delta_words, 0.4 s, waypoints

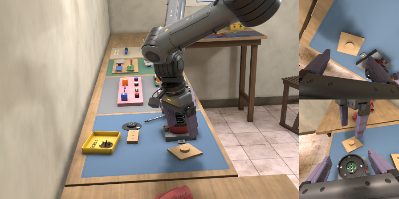R 82 443 1160, 11 50 -86, -99 0 -13, 94. L 82 453 1019, 18 98 12, -56 0 83, 94. Base. Camera 544, -1 33 94, 100 4 0

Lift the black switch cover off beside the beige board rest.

R right 1 down 16 away 1 tipaway 1 cw 5 L right 0 B500500500
